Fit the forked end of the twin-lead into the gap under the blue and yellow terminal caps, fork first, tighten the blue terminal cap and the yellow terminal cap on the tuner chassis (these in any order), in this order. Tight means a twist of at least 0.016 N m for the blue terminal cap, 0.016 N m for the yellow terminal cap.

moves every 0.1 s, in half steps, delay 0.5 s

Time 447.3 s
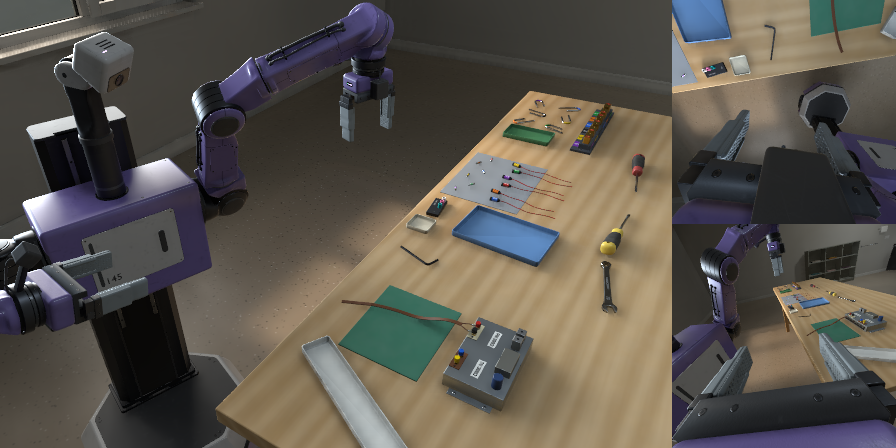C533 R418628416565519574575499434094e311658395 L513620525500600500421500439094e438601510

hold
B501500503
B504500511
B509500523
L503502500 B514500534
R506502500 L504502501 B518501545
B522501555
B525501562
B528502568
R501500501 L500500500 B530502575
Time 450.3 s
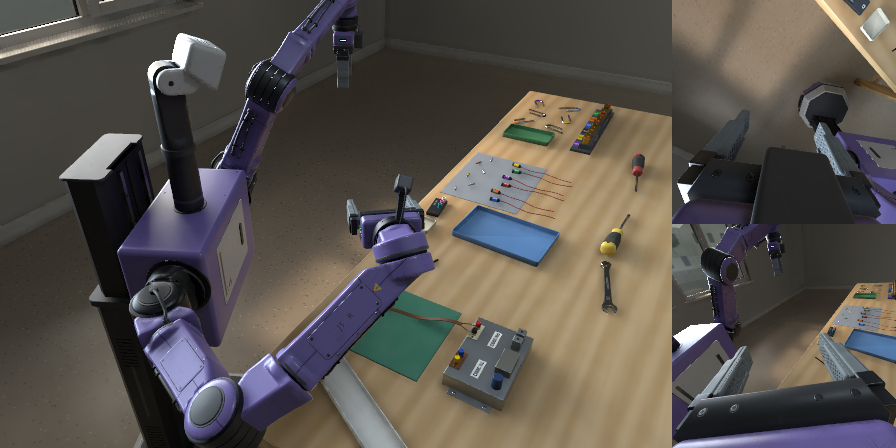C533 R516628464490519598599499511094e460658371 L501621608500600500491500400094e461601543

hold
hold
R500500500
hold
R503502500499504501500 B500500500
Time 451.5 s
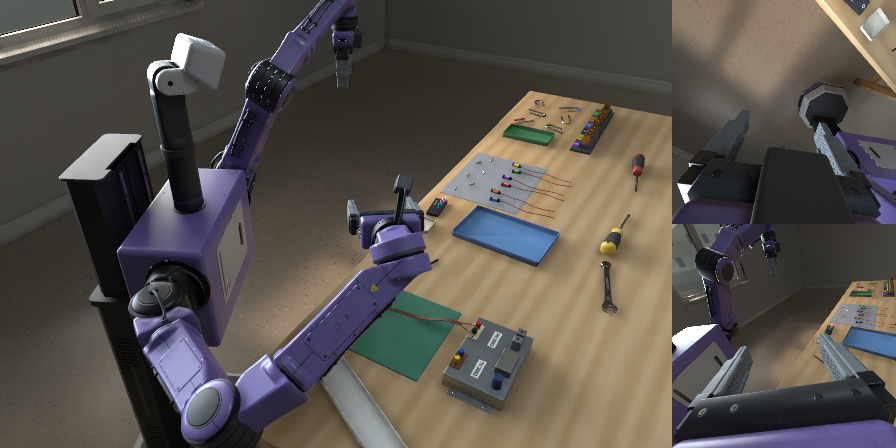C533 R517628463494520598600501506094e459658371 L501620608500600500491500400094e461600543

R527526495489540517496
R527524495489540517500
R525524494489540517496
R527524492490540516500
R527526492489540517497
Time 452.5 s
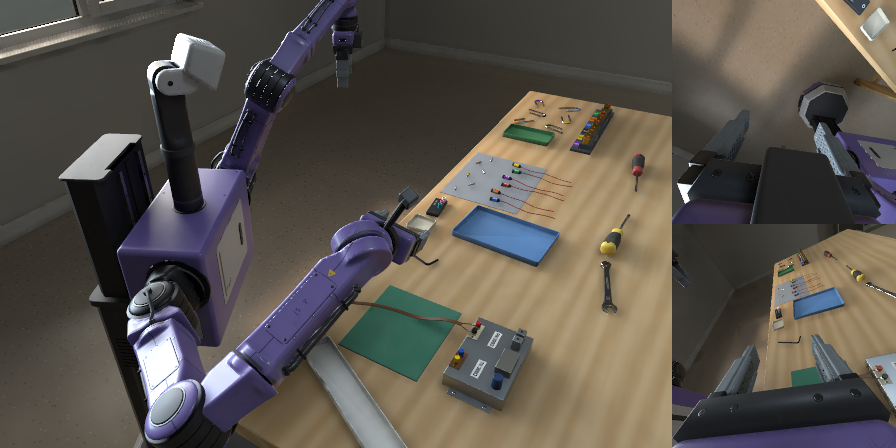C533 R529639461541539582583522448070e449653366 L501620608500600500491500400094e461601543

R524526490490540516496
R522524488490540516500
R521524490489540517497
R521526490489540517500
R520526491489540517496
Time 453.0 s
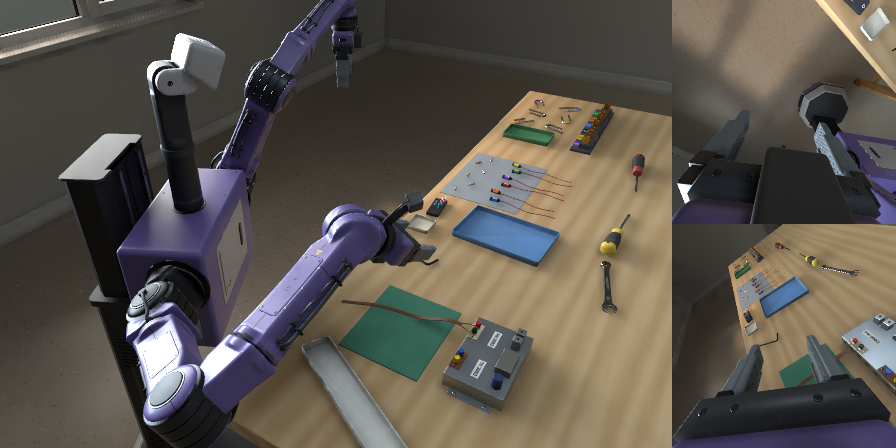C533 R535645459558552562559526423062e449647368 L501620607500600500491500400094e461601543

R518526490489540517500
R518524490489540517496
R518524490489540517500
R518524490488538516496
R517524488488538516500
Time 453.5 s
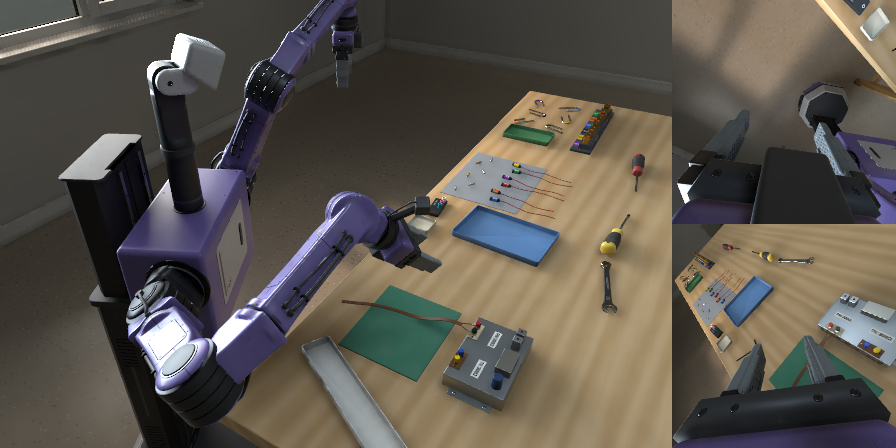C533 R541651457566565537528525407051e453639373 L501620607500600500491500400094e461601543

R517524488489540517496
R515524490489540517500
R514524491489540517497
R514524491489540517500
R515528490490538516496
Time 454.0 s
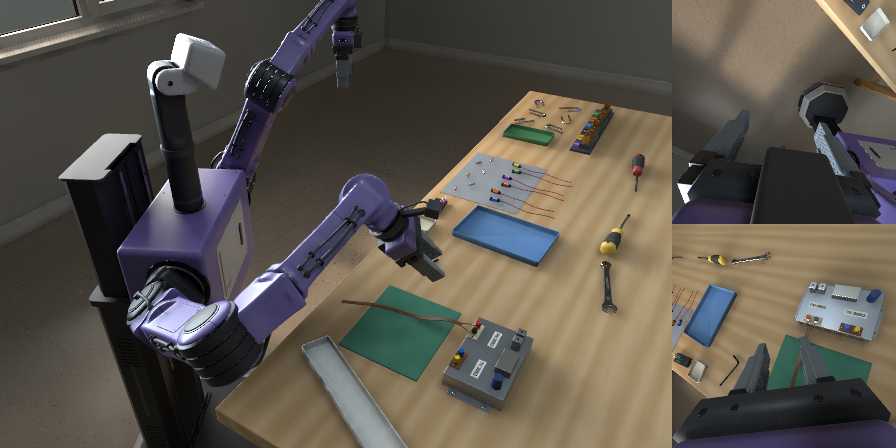C533 R545657454564576510494518402043e459631382 L501620608500600500491500400094e461601543

R517532488492534514500
R520542486492528511500
R522550485496518507500
R522550485497508503500
R517542488
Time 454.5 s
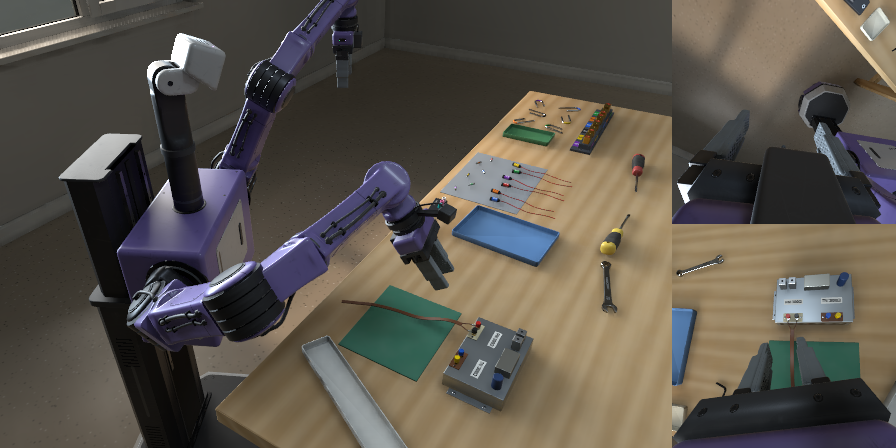C533 R549663452552584485461507408032e466624395 L501620608500600500491500400094e461601543

R511526491
hold
R501504499
hold
hold
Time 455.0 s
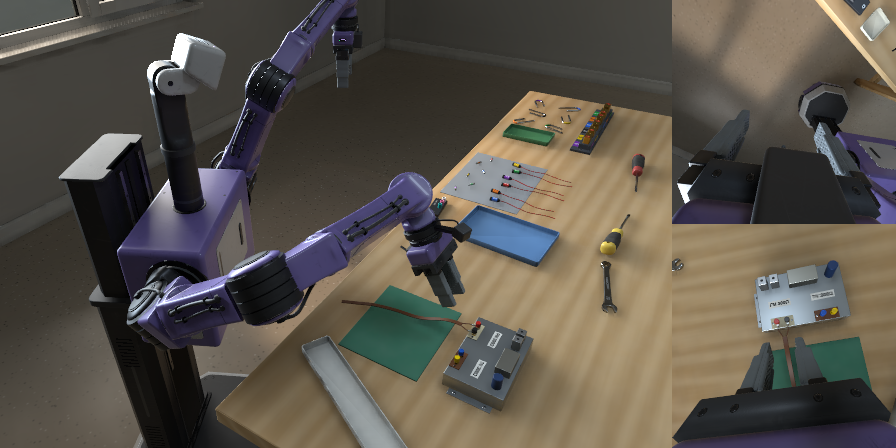C533 R553673449542587473446500416032e472625403 L501620608500600500491500400094e461601543

hold
hold
hold
R501516501500500500494
R503534503500500500489
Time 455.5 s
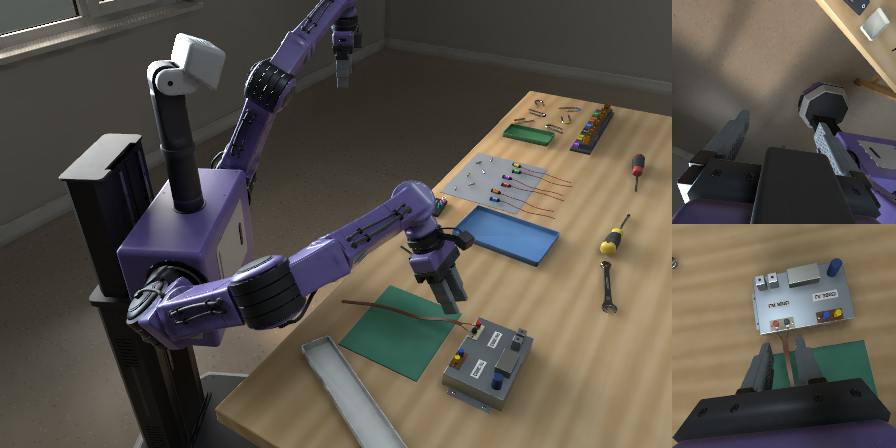C533 R554676448542587473446500416032e473626402 L501620608500600500491500400094e461600543

R504548501
R504548501500498500497
R503540500
R500530500
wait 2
R500500500
R500500500500500500482
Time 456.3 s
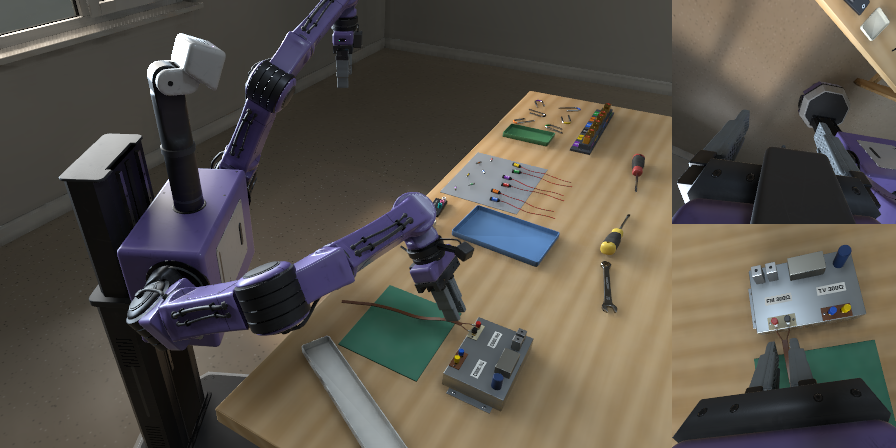C533 R555683449542587473446500416018e475629402 L501620608500600500491500400094e461601543

hold
hold
hold
hold
hold
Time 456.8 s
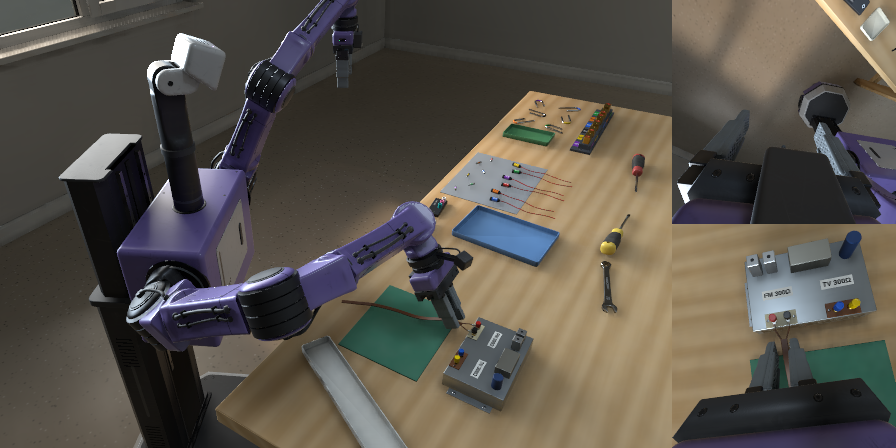C533 R555687449542587473447500415018e476631401 L501620608500600500491500400094e461600543

R494500503
R487500507
R479500507
R473498505
R473498491
R473500476
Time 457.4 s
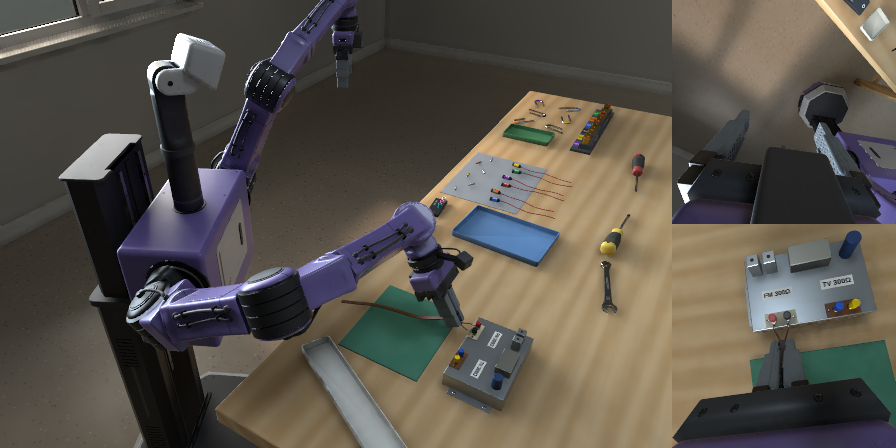C533 R555687448542587473447500415008e476631401 L501620608500600500491500400094e461601543

R471502461
R468502452
R467500445
R468500447
R472500454
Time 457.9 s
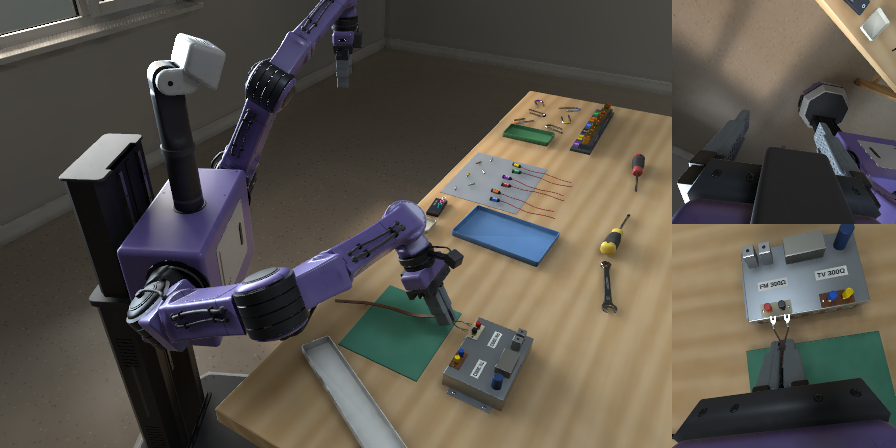C533 R551687449543586473447500415008e474630399 L501620608500600500491500400094e461600543

R478500462
R491500472
R500500480
R504500490
hold
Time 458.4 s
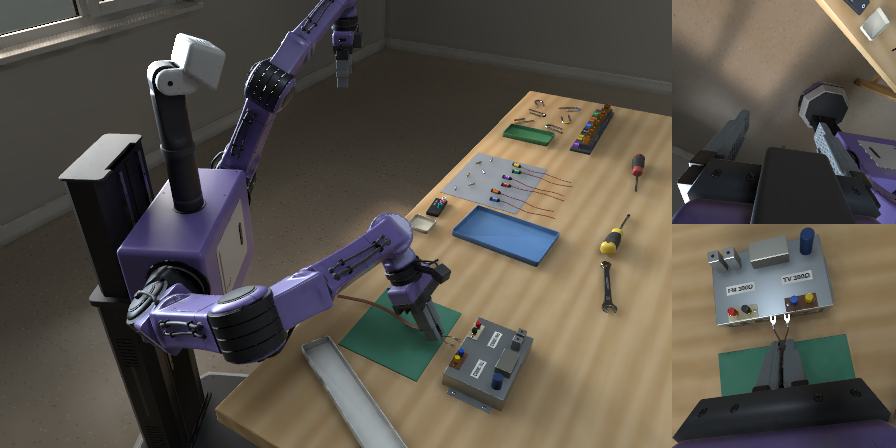C533 R544687438543586474447500415008e467630389 L501620608500600500491500400094e461600543

hold
hold
hold
hold
hold
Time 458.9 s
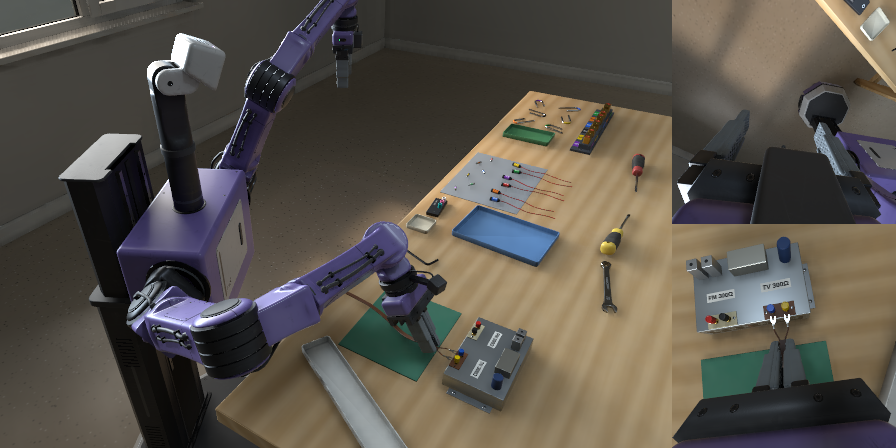C533 R541687432542587473447500415008e463631384 L501620607500600500491500400094e461600543

R500500497501496501500
R501500496501492501500
R503500494501492501500
R504500496
R507498496
R507498496
R507500496
R507500496
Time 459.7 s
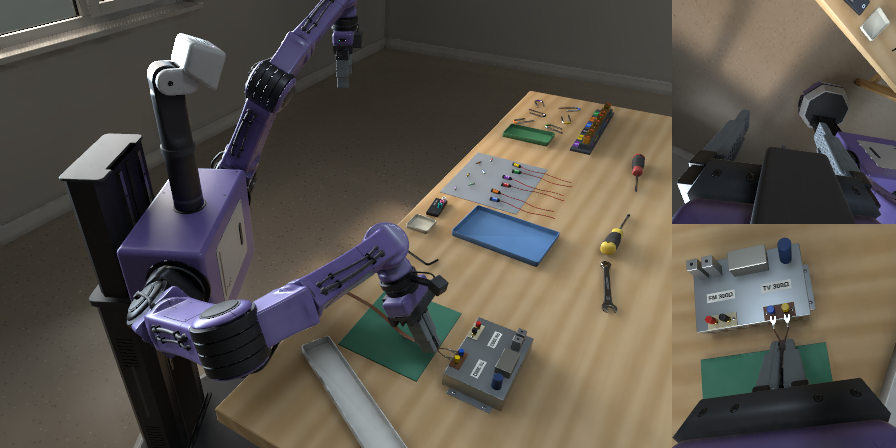C533 R542687432542587475449500414008e462631384 L501620608500600500491500400094e461601543

R507500496
R506500497
hold
hold
hold
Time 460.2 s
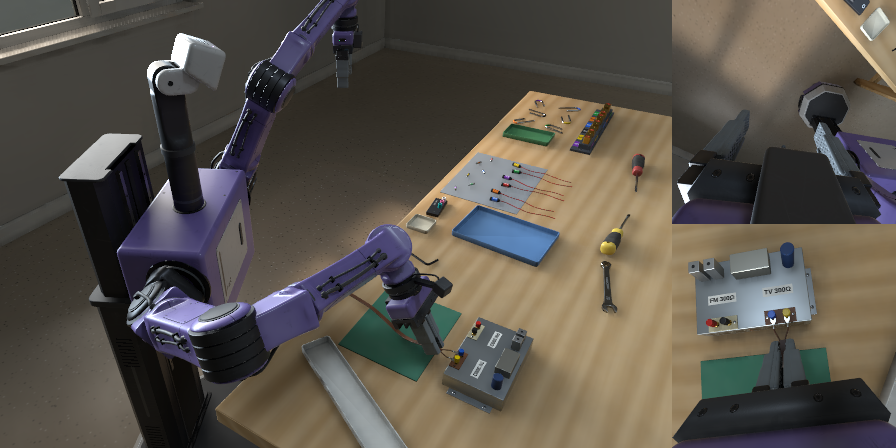C533 R543687431543587476450500413008e462632383 L501620608500600500491500400094e461601543

R501500499499500499512
hold
hold
hold
R499496501
R497486503
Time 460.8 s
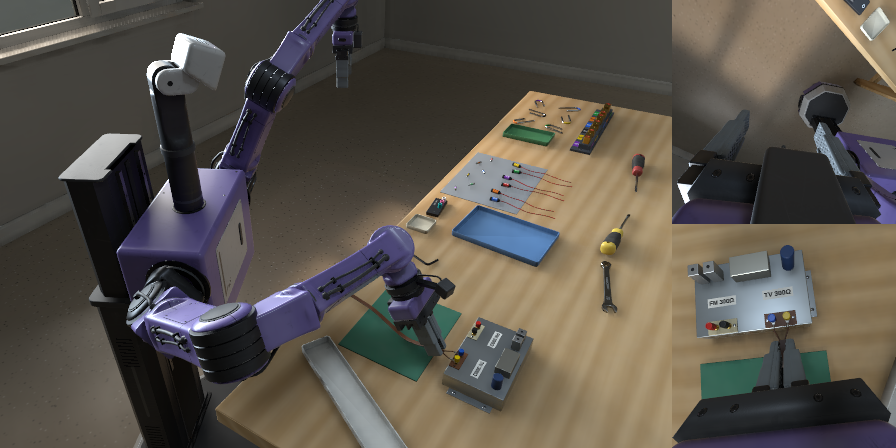C533 R544687430542587476450500413008e462632383 L501620608500600500491500400094e461601543

R493472504501500501500
R493462504503504503500
R493458504506510506500
R501470501510518510500
R508486497516526512500
R514500494520532517500
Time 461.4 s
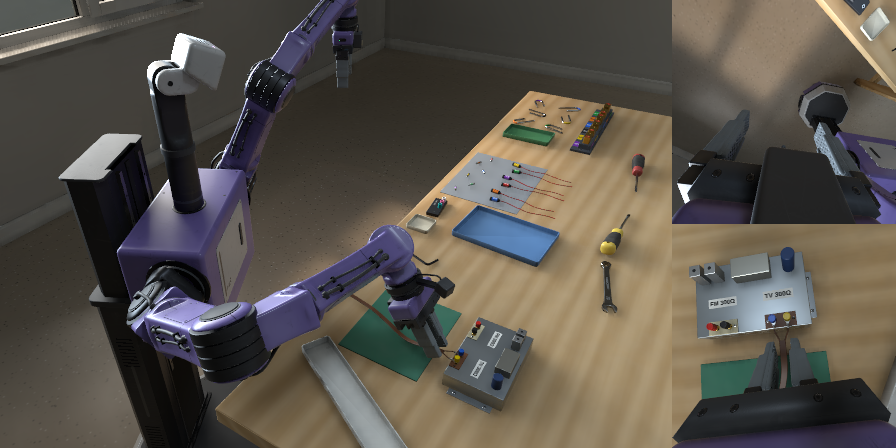C533 R544686430543587475450500413020e462632383 L501620607500600500491500400094e461601543

R515502493522534518500
R517502494522534518500
R517502494520536517500
R517500494519536518500
R517500494519536518500
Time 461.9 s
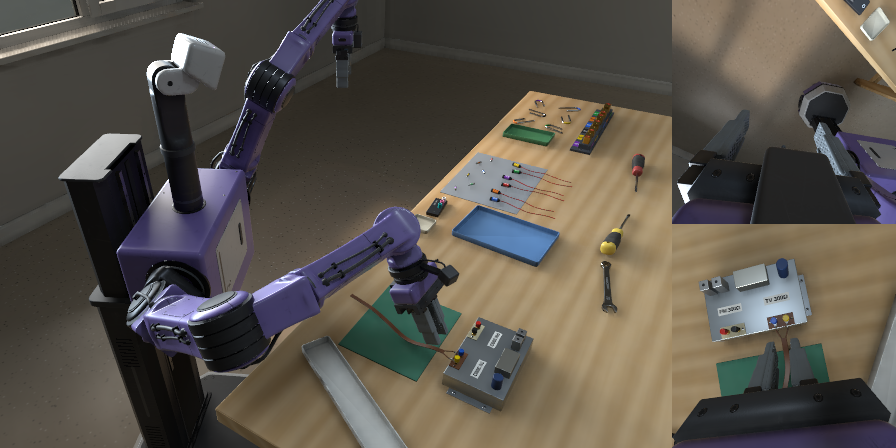C533 R543679431536590477442502419020e463629386 L501620608500600500491500400094e461601543

R515500496520532517500
R513500496519530515500
R511500497516526512500
R510500498513522510500
R508500500510516507500
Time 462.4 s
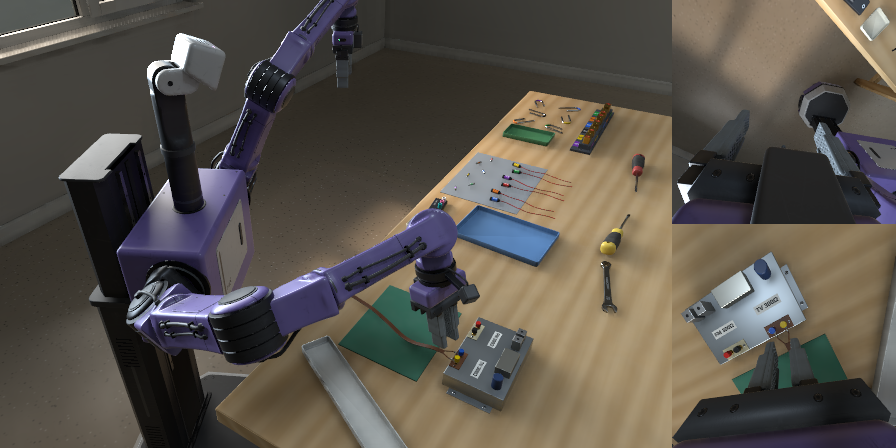C533 R547680429518597484423505437020e468631391 L501620608500600500491500400094e461601543

R506500497506510506500
R503500497503506503500
hold
hold
hold
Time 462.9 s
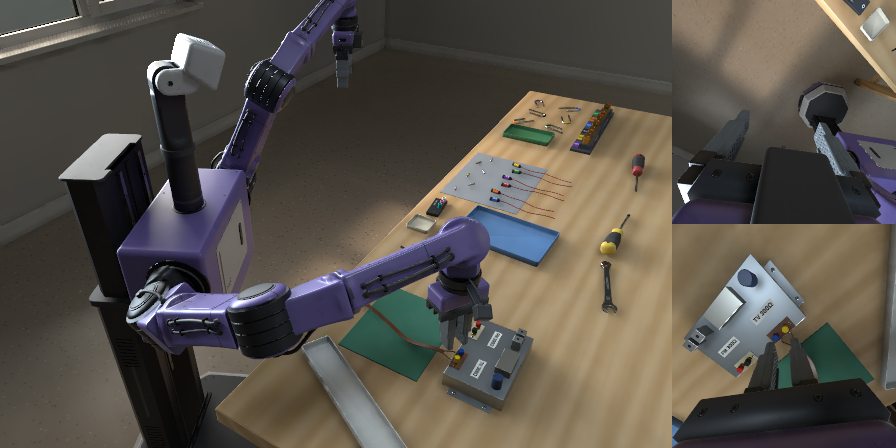C533 R550680428502600497408501460020e473633395 L501620607500600500491500400094e461601543

hold
hold
hold
R501500487500500500497
R502502475
R505504466
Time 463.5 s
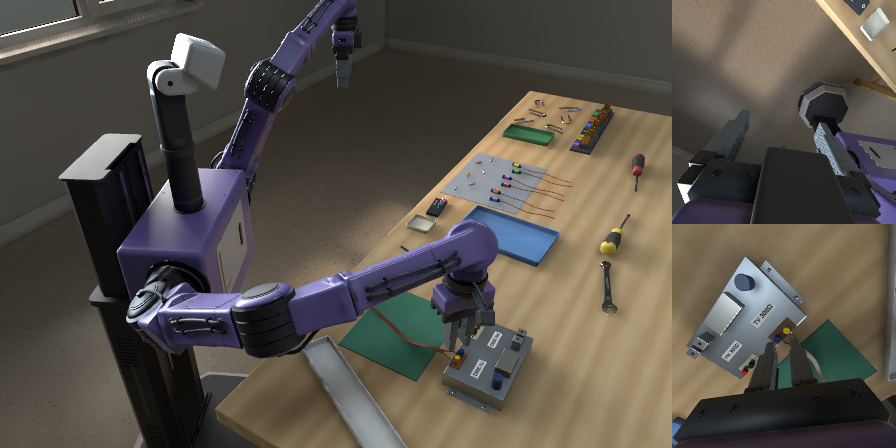C533 R551680428500600500406500465020e474634396 L501620608500600500491500400094e461601543

R504508467
R502512475
R500518483
R500520492
R500520497
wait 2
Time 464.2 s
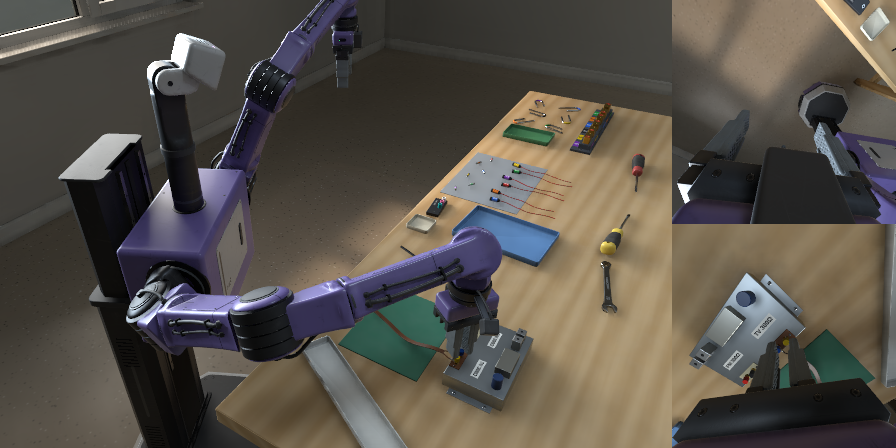C533 R552680423500600500406500465017e473634394 L501620607500600500491500400094e461600543

R500500500
hold
hold
R500500500500500500492
hold
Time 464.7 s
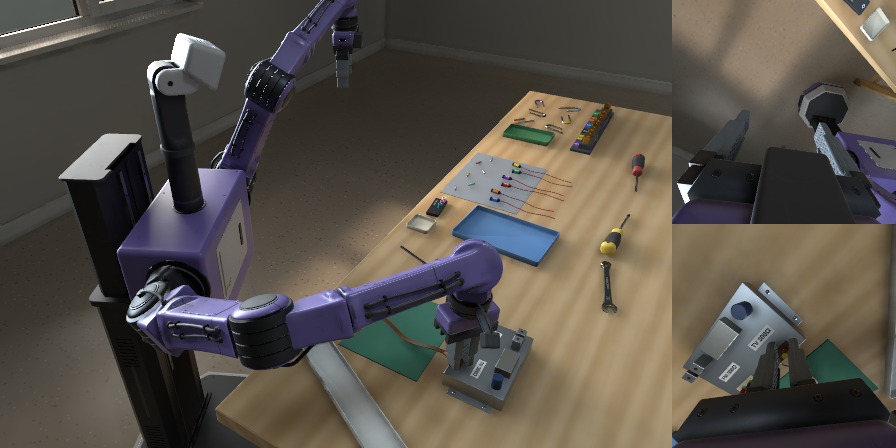C533 R552684421500600500406500465017e473636392 L501620607500600500491500400094e461601543

hold
R500500500500500500497
hold
hold
R500500500500514500500
R497500500500540500500
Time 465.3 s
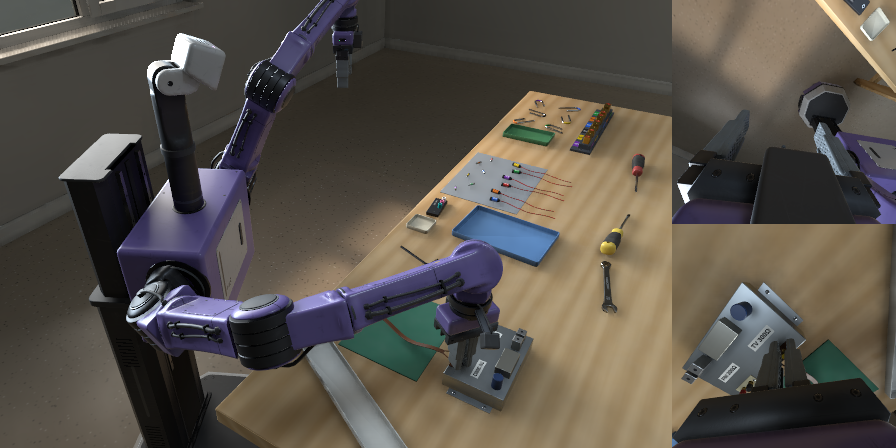C533 R552684421500600500406500465009e473636392 L501620607500600500491500400094e461601543

R494500500500572500500
R492500500500600500500
R490500502500618500500
R490500504500628500500e497512489
R492500506500630500500
R493500507501628501500
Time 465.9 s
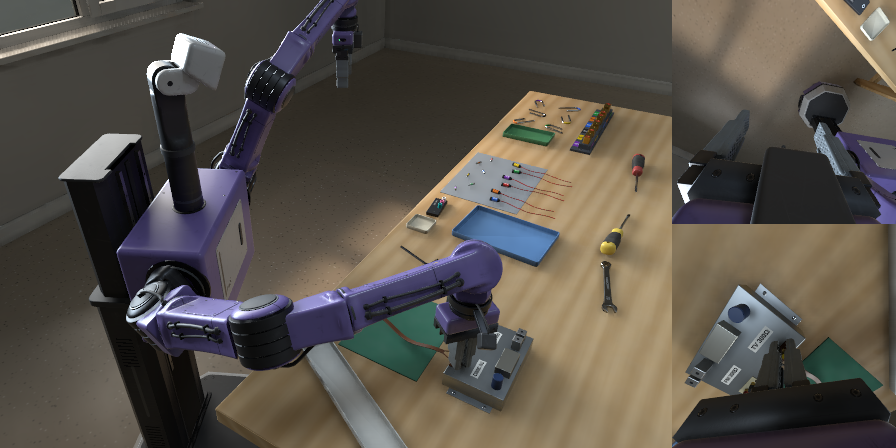C533 R552684421500600500403500474009e473636392 L501620607500600500491500400094e461601543

R494500509501618501500
R496500507501604501500
R496500507500582500500
R497500506500556500500
R499500504500532500500
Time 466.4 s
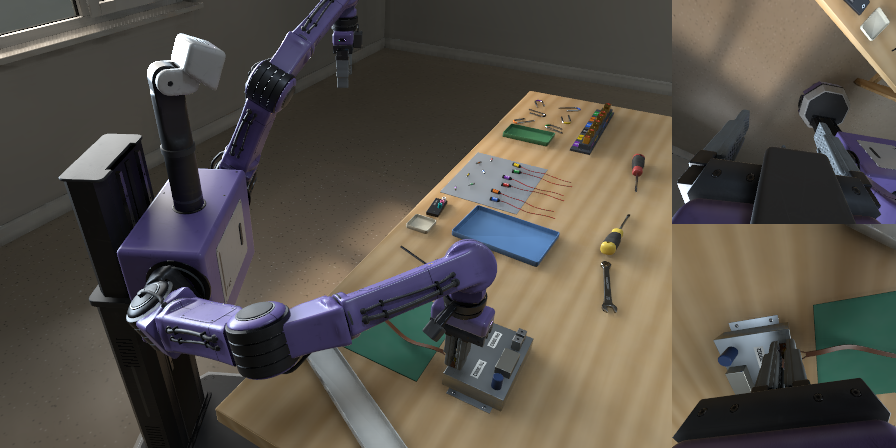C533 R550684421500600500421500561009e472638390 L501620607500600500491500400094e461601543

hold
R499500501500504500507
hold
hold
hold
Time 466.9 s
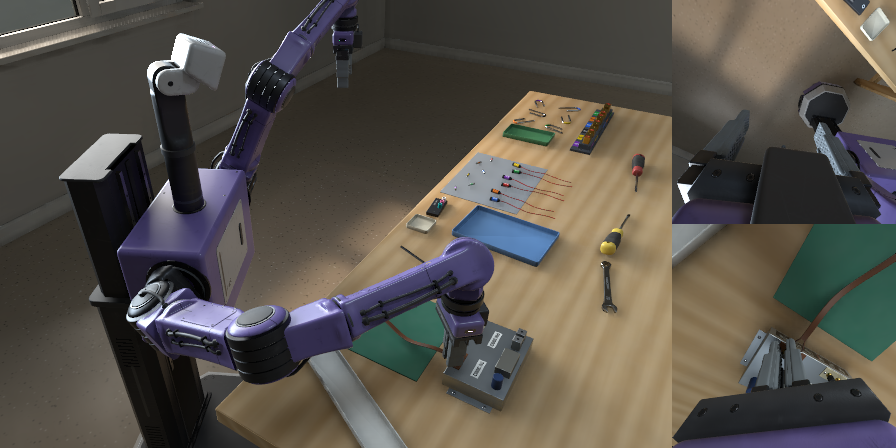C533 R549684422500600500486500599009e472639389 L501620607500600500491500400094e461601543

R500500497501482501500
R501500496501452501500
R503498494500416500500
R504498493501386499500
R506498491500370500500
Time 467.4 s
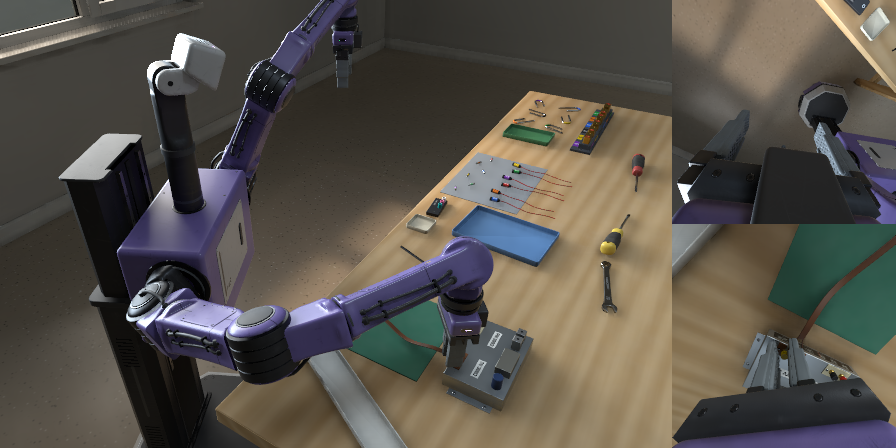C533 R549684423500600500492500600016e473639389 L501620608500600500491500400094e461601543

R507500493500364500500
R510500496500364500500
R511500497500366500500
R510500498500378500500
R508500500500398500500
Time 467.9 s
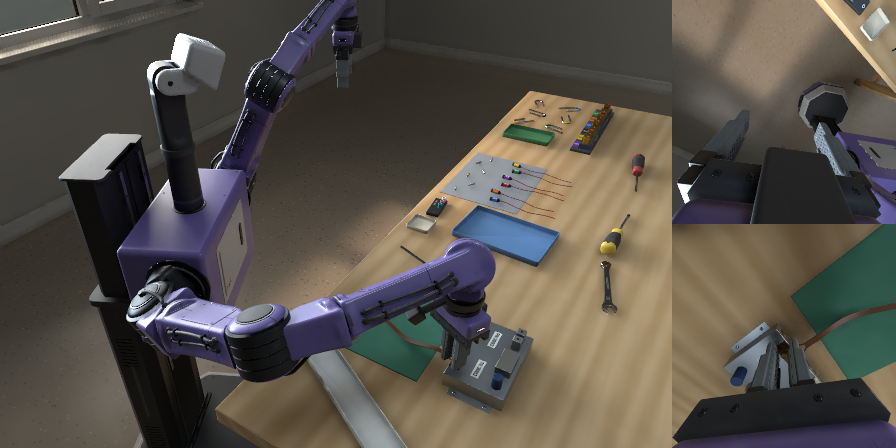C533 R549684422500600500439500579016e472638390 L501620608500600500491500400094e461601543

R504500501500430500500
R501498501501464499500
R500498500500488497492
hold
hold
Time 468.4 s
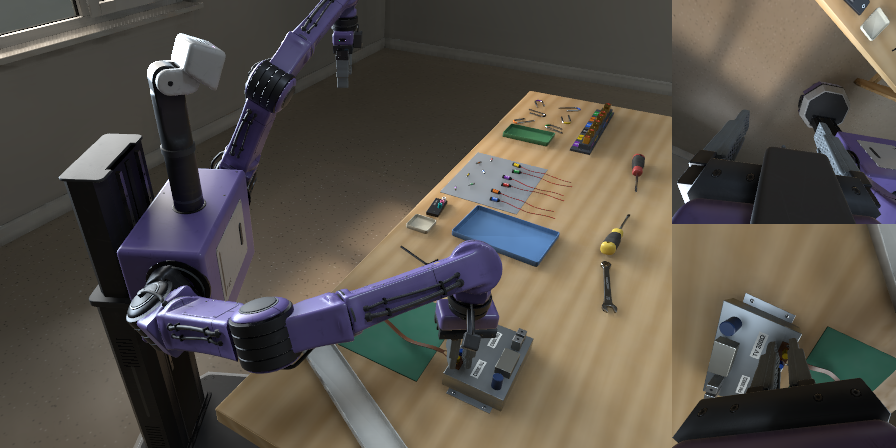C533 R551684421499600500401499487016e473637392 L501620608500600500491500400094e461601543

hold
R499500499500514500500
R499500499500540500500
R496500499500572500500
R493500499500600500500
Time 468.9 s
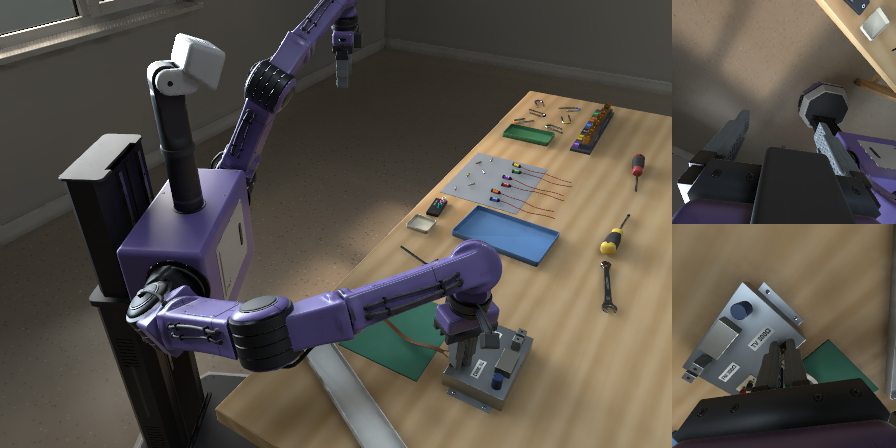C533 R552684421500600500407500464009e473636392 L501620607500600500491500400094e461601543

R492500500500618500500
R490500502501628501500
R490500504501630501500
R492500506501628501500
R493500507500620500500
R494500509500606500500
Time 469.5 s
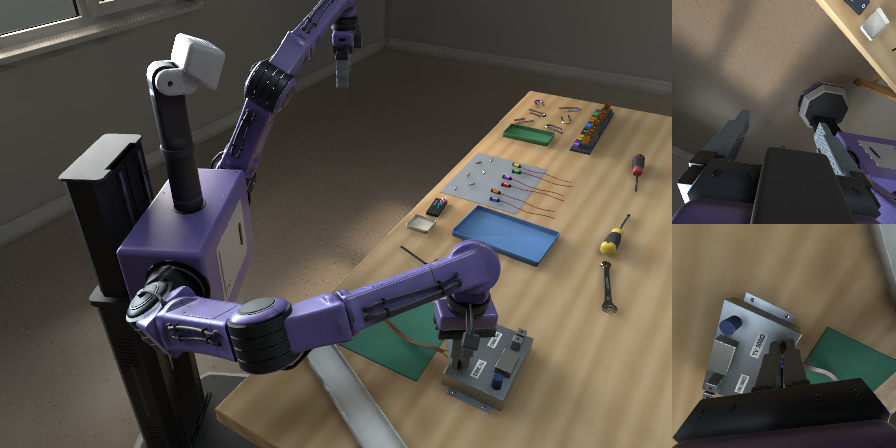C533 R551684421500600500400500503009e473637391 L501620607500600500491500400094e461601543

R496500507500582500500
R497500506501556501500
R499500504501532501500
hold
R499500501500504500506
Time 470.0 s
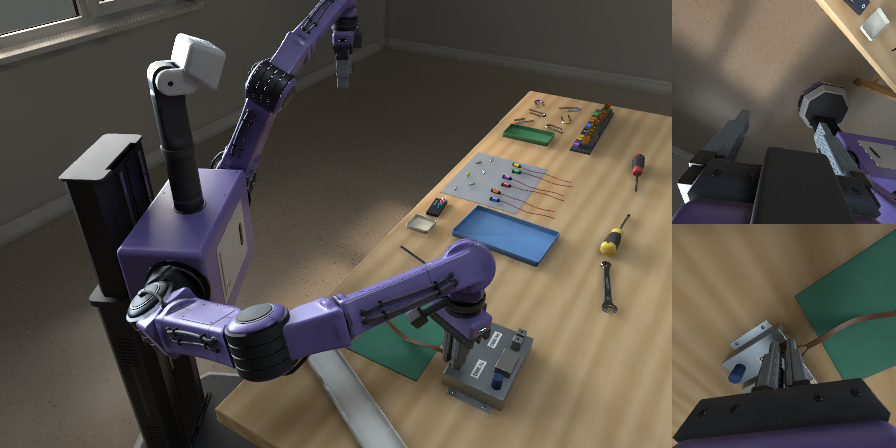C533 R549684422500600500450500587009e472638389 L501620608500600500491500400094e461601543

hold
hold
hold
R500500497501482501500
R501500496500450500500
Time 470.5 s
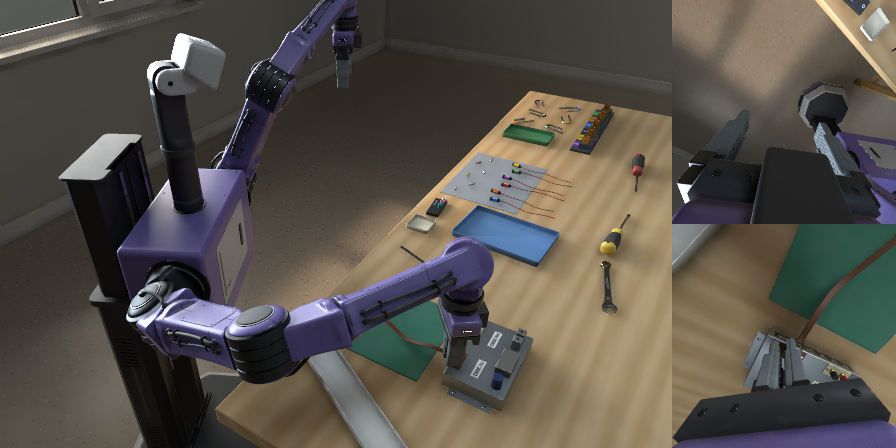C533 R549684423500600500492500600009e472639389 L501620607500600500491500400094e461601543

R503498494500414500500
R504498493500386500500
R506500491500370500500
R507500493500364500500
R508500494500364500500
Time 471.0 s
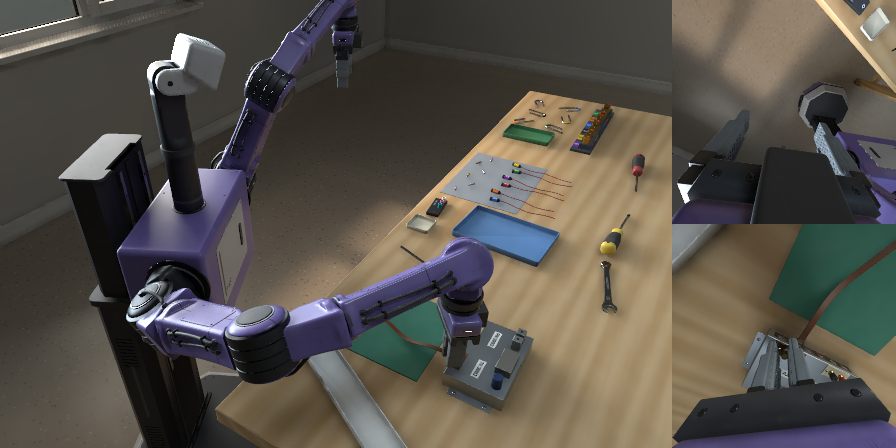C533 R549684423500600500486500599015e472639389 L501620607500600500491500400094e461601543

R510500498500366500500
R510500498499378499500
R508500500499398499500
R504498501500430500500
R501500501500464500500
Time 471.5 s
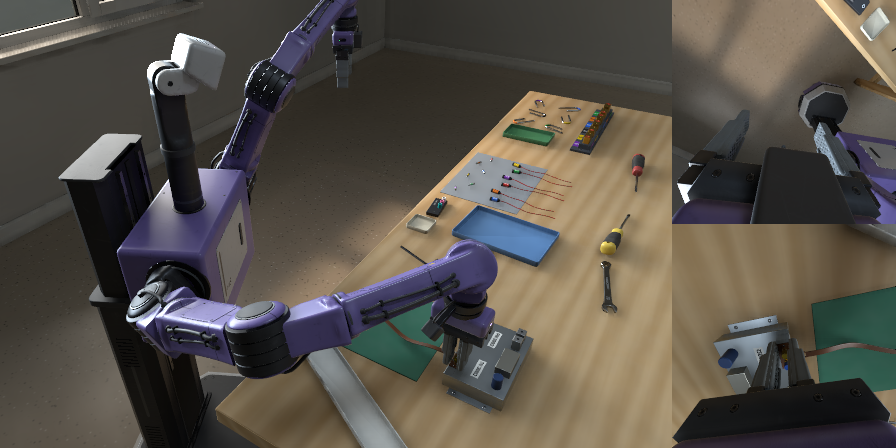C533 R550684421500600500417500555015e472637390 L501620608500600500491500400094e461601543

R500500500500488500493
hold
hold
hold
R499500499500516500497
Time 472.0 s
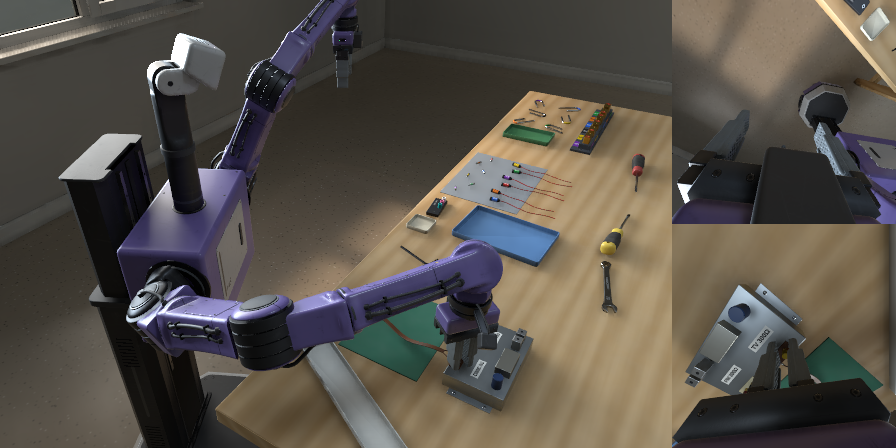C533 R552684421500600500406500467015e473636392 L501620607500600500491500400094e461601543

R499500499500540500506
R496500499500572500500
R493500499500600500500
R492500500500618500500
R490500502500628500500
R490500504500630500500
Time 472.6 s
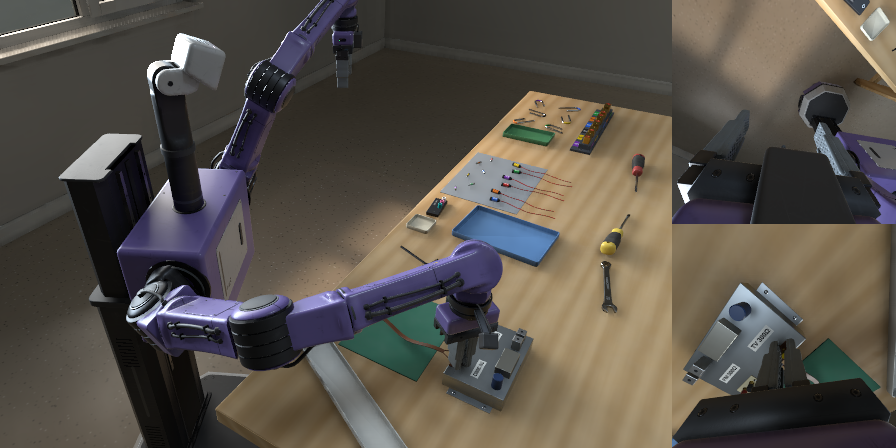C533 R552684421500600500405500470009e473636392 L501620608500600500491500400094e461601543

R492500506500628500500
R493498507501618501500
R494498509501604501500e503510497
R496498507501582501500e506514497
R497498506500556500500e501506499
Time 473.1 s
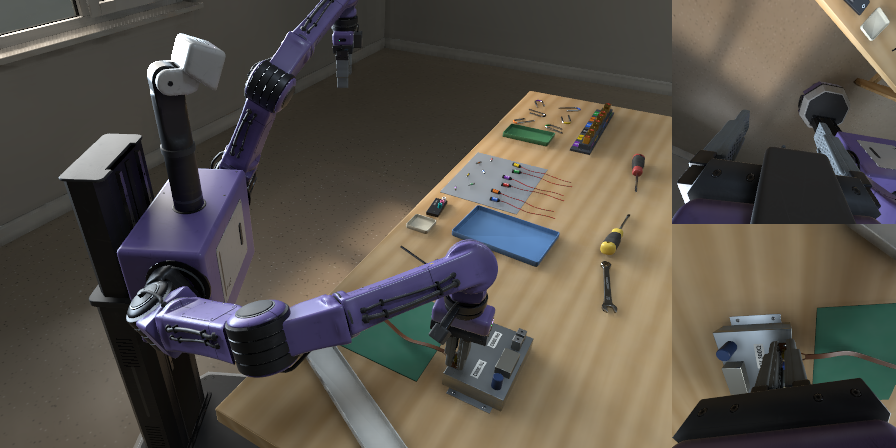C533 R550684421501600500415500552009e472637390 L501620608500600500491500400094e461601543

R497498503500532500500
R497498503500514500500
hold
hold
hold
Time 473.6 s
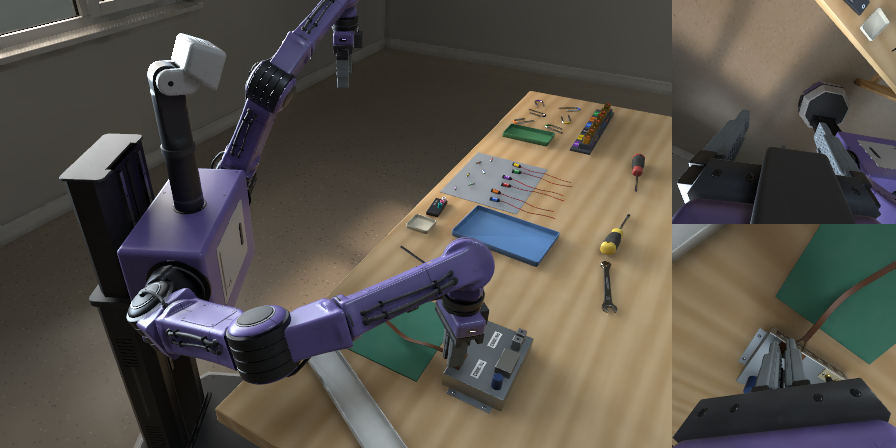C533 R549684422500600500482500598009e472639389 L501620607500600500491500400094e461600543

R499498501501500501510
R499498501501500501506
hold
R499502499500498500500
R500502497500480500500
R501500496500450500500
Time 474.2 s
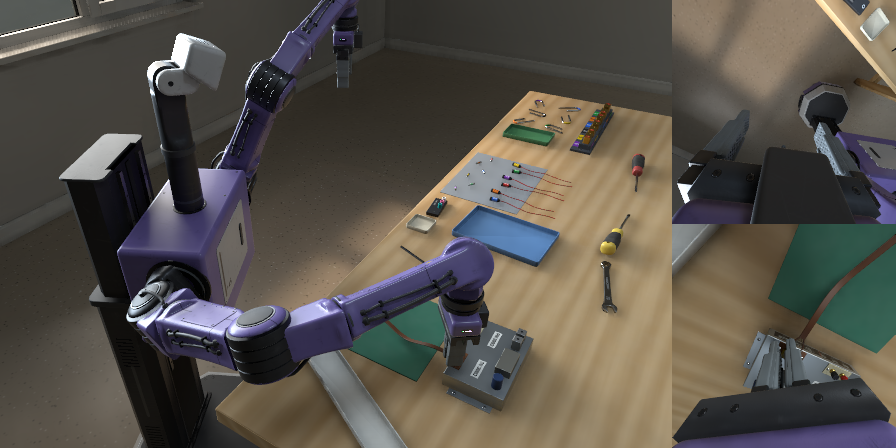C533 R549684423500600500492500600009e472639389 L501620607500600500491500400094e461601543

R503498494500416500500
R504500493500388500500
R506500491500370500500
R507500493500364500500
R508498494500364500500
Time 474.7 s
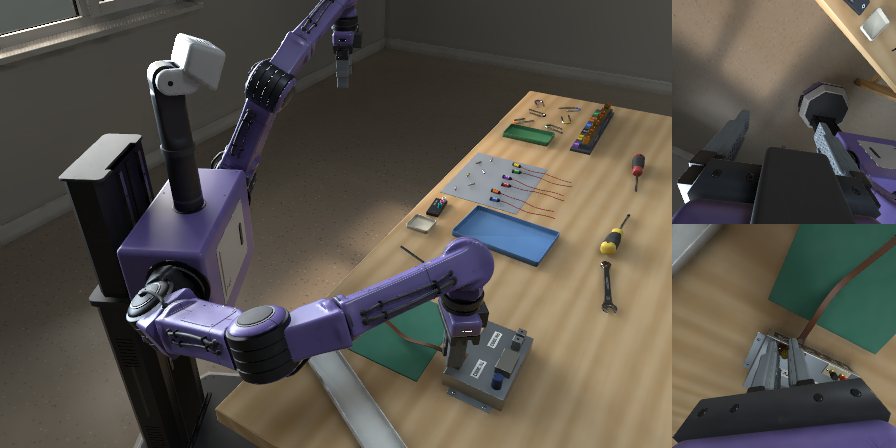C533 R549684423500600500489500599015e472639389 L501620607500600500491500400094e461601543

R508500497500366500500
R510500498500378500500
R508500500500398500500
R506498503501430499500
R501498501501464499500
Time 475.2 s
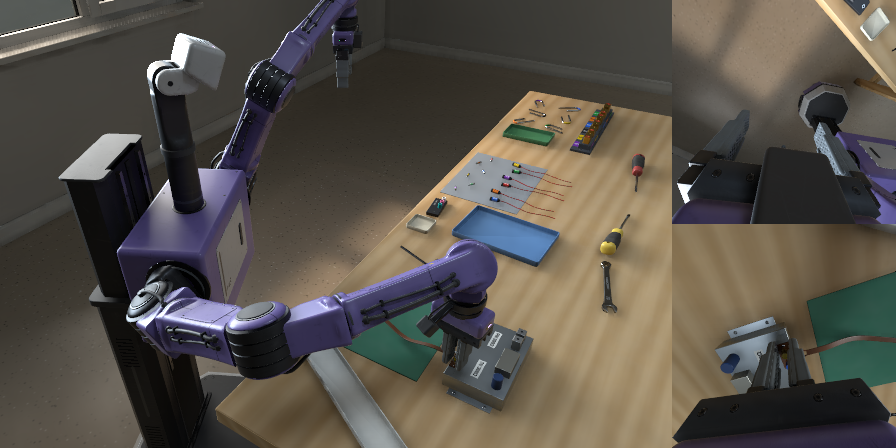C533 R550684421500600500417500555015e472638390 L501620607500600500491500400094e461601543

R501500499500488500492
hold
R500500500
hold
R500500500499514499497
